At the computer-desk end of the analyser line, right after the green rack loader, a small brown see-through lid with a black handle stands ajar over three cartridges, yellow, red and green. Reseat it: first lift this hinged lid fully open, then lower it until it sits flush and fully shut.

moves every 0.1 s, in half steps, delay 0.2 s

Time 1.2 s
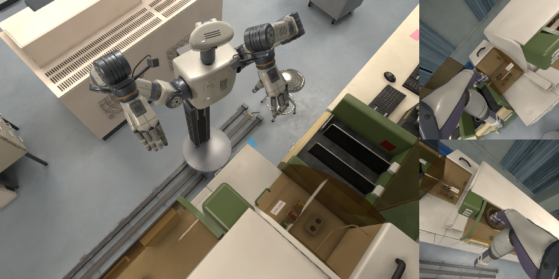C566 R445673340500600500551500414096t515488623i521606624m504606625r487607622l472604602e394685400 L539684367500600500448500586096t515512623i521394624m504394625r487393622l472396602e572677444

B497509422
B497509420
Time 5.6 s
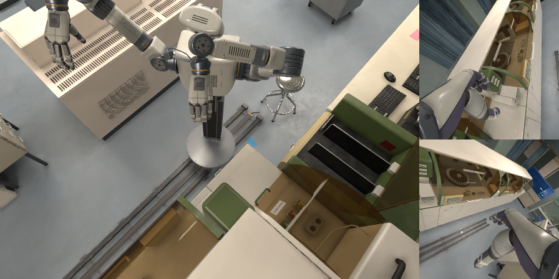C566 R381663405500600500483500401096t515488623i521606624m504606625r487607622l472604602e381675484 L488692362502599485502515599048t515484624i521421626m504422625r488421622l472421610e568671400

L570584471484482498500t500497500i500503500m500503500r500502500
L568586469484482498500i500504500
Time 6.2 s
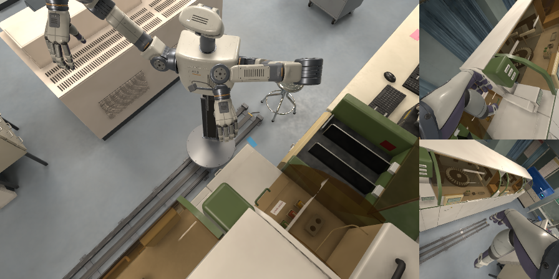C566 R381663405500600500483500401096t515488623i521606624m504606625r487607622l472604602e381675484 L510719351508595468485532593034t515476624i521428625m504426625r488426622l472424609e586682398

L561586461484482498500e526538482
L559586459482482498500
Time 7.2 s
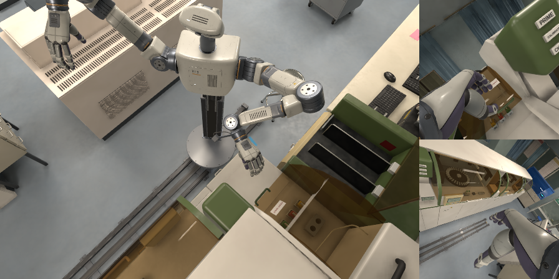C566 R381663405500600500483500401096t515488623i521606624m504606625r487607622l472604602e381675484 L541764328527579445459562567038t515479624i521427625m504427625r488426622l472424609e591705384

L535582461480482496500
L528570470484484498500
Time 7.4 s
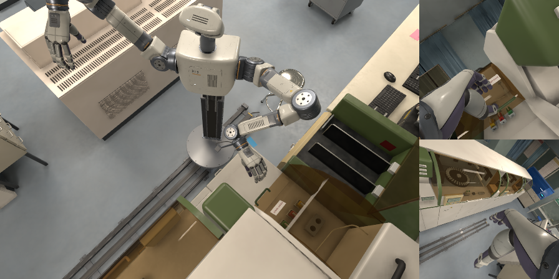C566 R381663405500600500483500401096t515488623i521606624m504606625r487607622l472604602e381675484 L546774323532574441455567559038t515479624i521427625m504427625r488426622l472424609e588712379

L520558476488486498500
L512540484492492500500
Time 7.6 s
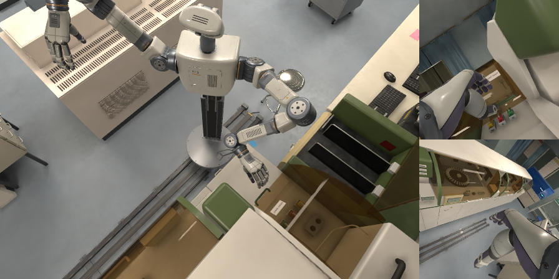C566 R381663405500600500483500401096t515488623i521606624m504606625r487607622l472604602e381675484 L549781319537570438452571552038t515479624i521427625m504427625r488426622l472424609e585718376

L508526490496496500500
L504514496
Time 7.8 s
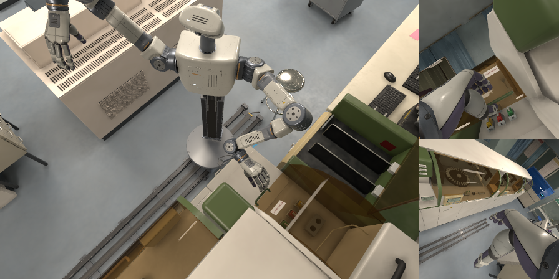C566 R381663405500600500483500401096t515488623i521606624m504606625r487607622l472604602e381675484 L550786317539568437451573548038t515479624i521427625m504427625r488426622l472424609e583722374

L502504498
hold
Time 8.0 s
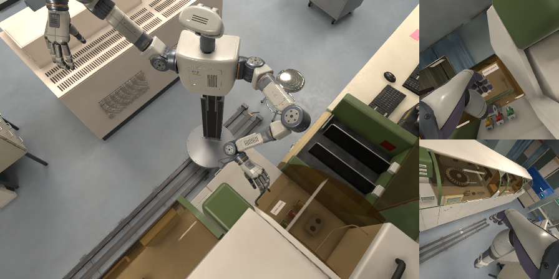C566 R381663405500600500483500401096t515488623i521606624m504606625r487607622l472604602e381675484 L551787317539567437451573547038t515479624i521427625m504427625r488426622l472424609e582723373

hold
hold
L504508492t500495500i500505500m500505500r500505500l500506500
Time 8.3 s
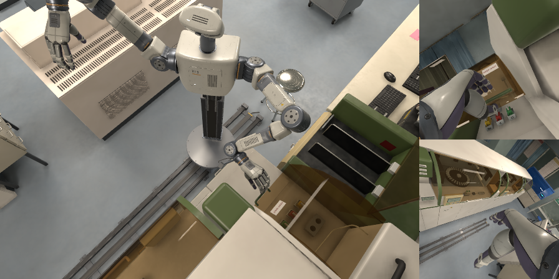C566 R381663405500600500483500401096t515488623i521606624m504606625r487607622l472604602e381675484 L551787317539567437451573547038t515479624i521427625m504427625r488426622l472424609e582723373

L510516482500498500500
L514520478i500505500m500505500r500505500l500506500
L514520478t500496500i500505500m500505500r500505500l500505500
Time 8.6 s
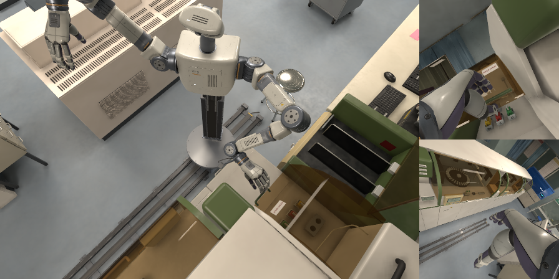C566 R381663405500600500483500401096t515488623i521606624m504606625r487607622l472604602e381675484 L552788316540567437451573547033t515477624i521429625m504429625r488428622l472427609e582724373

L510516482t500496500i500505500m500505500r500505500l500505500
L508512488i500505500m500505500r500505500l500505500
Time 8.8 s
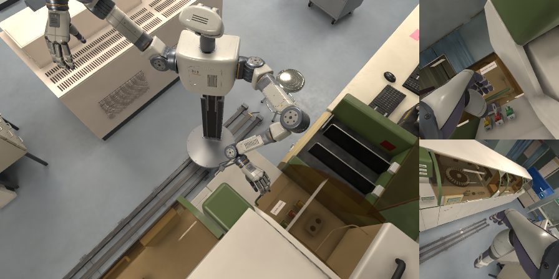C566 R381663405500600500483500401096t515488623i521606624m504606625r487607622l472604602e381675484 L553790314540567438450573547029t515475624i521432625m504431625r488431622l472430609e582724373

L504506494t500496500i500505500m500505500r500505500l500505500
L502504496t500496500i500505500m500505500r500505500l500504500
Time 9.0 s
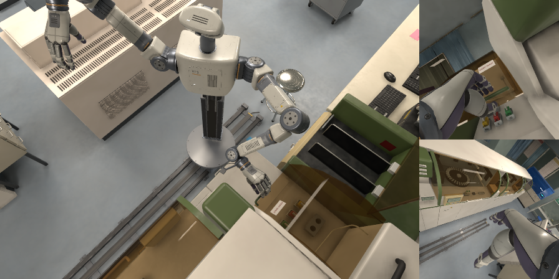C566 R381663405500600500483500401096t515488623i521606624m504606625r487607622l472604602e381675484 L554792311540567438450573547022t515472624i521435625m504435625r488435622l472434609e582726372

Lt500496500i500506500m500505500r500505500l500504500
Lt500496500i500506500m500505500r500505500l500504500
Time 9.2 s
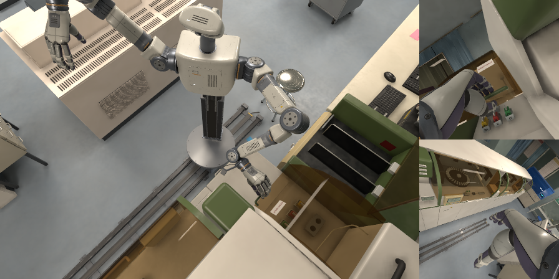C566 R381663405500600500483500401096t515488623i521606624m504606625r487607622l472604602e381675484 L554793311540567438450573547017t515470624i521438626m504438625r488438622l472437609e582726372

Lt500496500i500501500m500505500r500505500l500504500
Lt500496500m500505500r500505500l500504500
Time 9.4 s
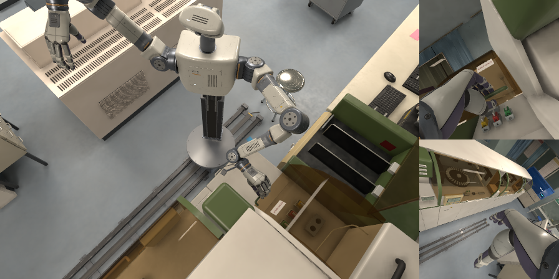C566 R381663405500600500483500401096t515488623i521606624m504606625r487607622l472604602e381675484 L554793311540567438450573547012t515468624i521441626m504441625r488441622l472439609e582726372

Lt500496500i500500499m500503500r500506500l501505500
Lt500495500m500500499r500501499l501499500
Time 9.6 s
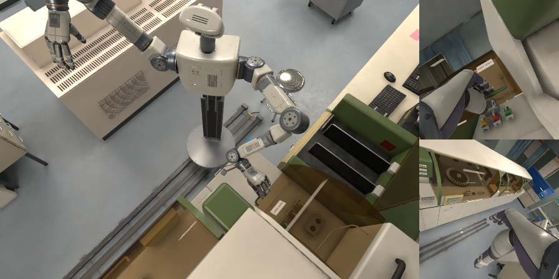C566 R381663405500600500483500401096t515488623i521606624m504606625r487607622l472604602e381675484 L555793310540567438450573547008t515466624i521441626m504443626r488443622l472441609e582726372

Lt499495500r500500499
Lt500499500i500501500m500502499r500502499l500501500
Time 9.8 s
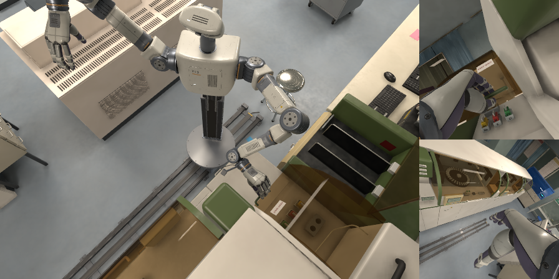C566 R381663405500600500483500401096t515488623i521606624m504606625r487607622l472604602e381675484 L555793310540567438450573547006t516463624i521441626m504445626r487445623l472443609e582726372

Lt501490496i500507498m500506498l500501500
Lt503480491i499513495m500509497r501504498
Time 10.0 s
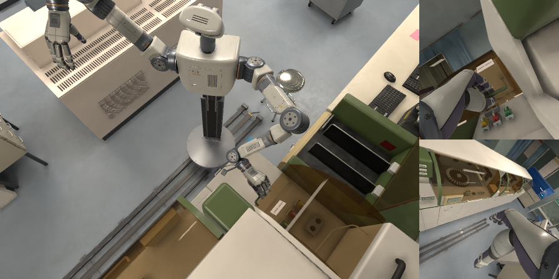C566 R381663405500600500483500401096t515488623i521606624m504606625r487607622l472604602e381675484 L555793310540567438450573547004t515462625i521441625m504443625r487444622l473441609e582726372

Lt503473486i499516493m501510495r501506497l501503499
Lt503474488i499515494m501509496l500503499
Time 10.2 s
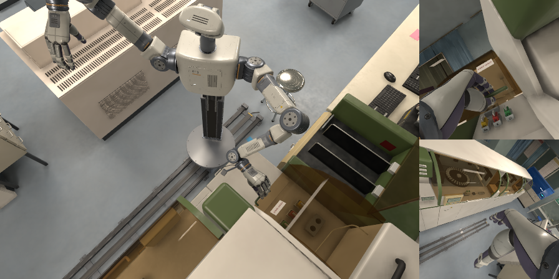C566 R381663405500600500483500401096t515488623i521606624m504606625r487607622l472604602e381675484 L555793310540567438450573547001t515460624i521443625m504446625r487445622l472442609e582726372

L498496504498500500500t503475488r501504499
hold
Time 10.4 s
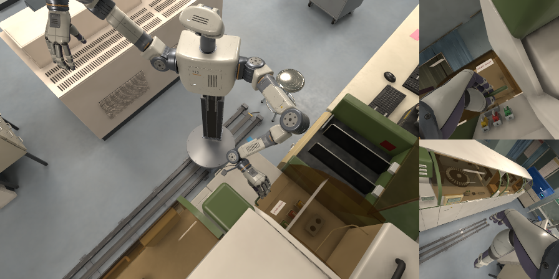C566 R381663405500600500483500401096t515488623i521606624m504606625r487607622l472604602e381675484 L555793310540567438451573547000t516459623i521444625m504448625r487447621l472442609e582726372

L496492504
L494482506
L490464508500500502500
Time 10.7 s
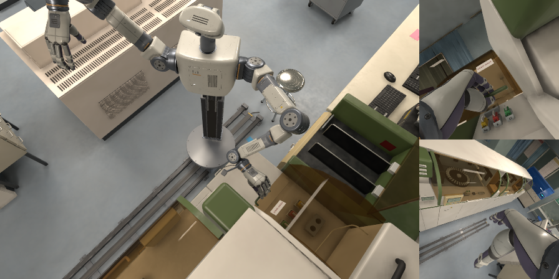C566 R381663405500600500483500401096t515488623i521606624m504606625r487607622l472604602e381675484 L555793310540567438451573547000t516459623i521444625m504448625r488447622l472442609e582726372

L486444512500500504500
L484422514500500504500
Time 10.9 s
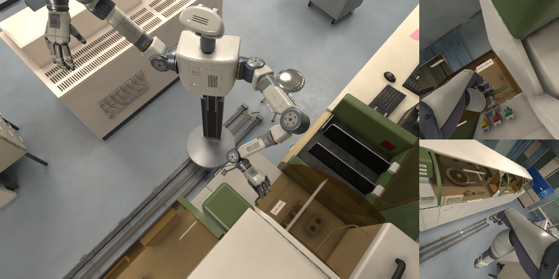C566 R382663404500600500483500401096t515488623i521606624m504606625r487607622l472604602e381675484 L555791310540568438450573548000t516460624i521444625m504448625r488447622l472443609e583724373

L484400516502500504500
L486388514502500506500
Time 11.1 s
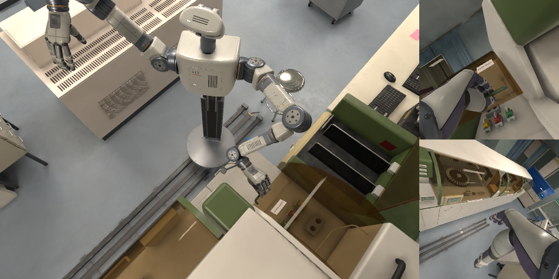C566 R382663405500600500483500401096t515488623i521606624m504606625r487607622l472604602e381675484 L553785312539569439450571549000t516460624i521444625m504448625r488447622l472443609e584720375

L490386510502498506500
L494384504504498506500
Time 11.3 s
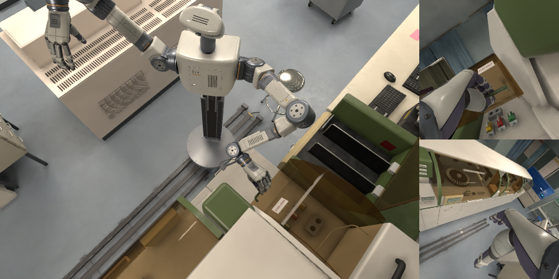C566 R381663405500600500483500401096t515488623i521606624m504606625r487607622l472604602e381675484 L552774313537571440448570550000t516460624i521444625m504448625r488447622l472443609e587714378

L498384502504500506500e523442542
L502382498m500505498r500503499e521446542
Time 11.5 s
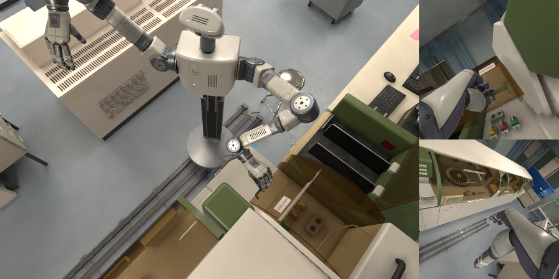C566 R381663405500600500483500401096t515488623i521606624m504606625r487607622l472604602e381675484 L552763313536573441447568551000t516460623i521445625m505449625r488447621l472443609e590708382

L506384494500500502500e519454540
L510386490e517462536
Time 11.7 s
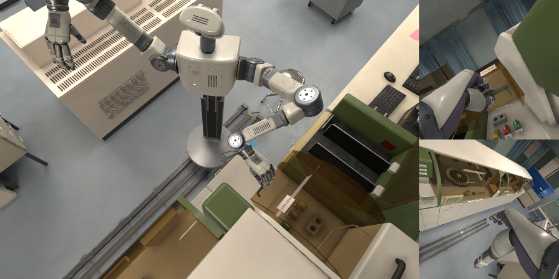C566 R381663405500600500483500401096t515488623i521606624m504606625r487607622l472604602e381675484 L552751313535574442446566552000t516459623i521445625m504449625r488448621l472443609e592703386

L514390486498500502500e515466534
L518390484
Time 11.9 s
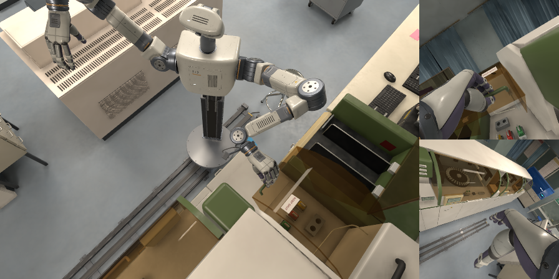C566 R381663405500600500483500401096t515488623i521606624m504606625r487607622l472604602e381675484 L553740312534574443445566552000t516459623i521445625m504449625r488448621l472443609e594699390

L522392480
L524392476498500500500
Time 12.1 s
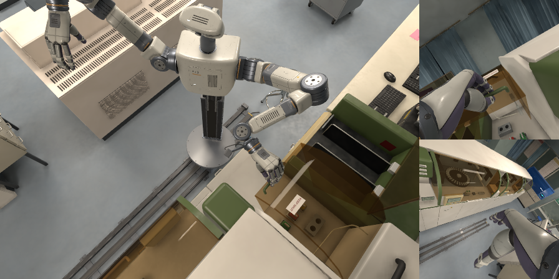C566 R381663405500600500483500401096t515488623i521606624m504606625r487607622l472604602e381675484 L555729310534574442445565552000t516459623i521445625m504449625r488448621l472443609e596696393

L528396472498502500500
L532398469t504475488m500503498l501503499
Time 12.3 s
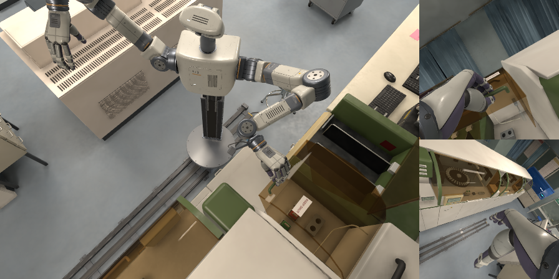C566 R381663405500600500483500401096t515488623i521606624m504606625r487607622l472604602e381675484 L558718307534574442445565552000t516459623i521445625m504450625r488448621l472443609e597693396

L535400465
L539402461
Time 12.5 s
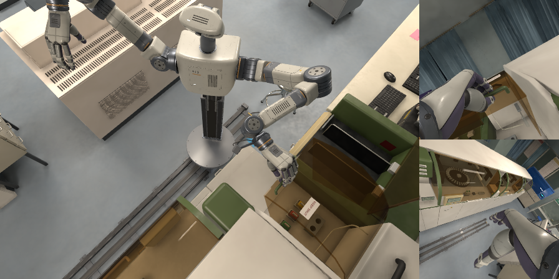C566 R382663405500600500483500401096t515488623i521606624m504606625r487607622l472604602e381675484 L562708304533574442445565553000t516458623i521445625m504450625r488449621l472443609e597692398

L541406459498500502500
L543410457
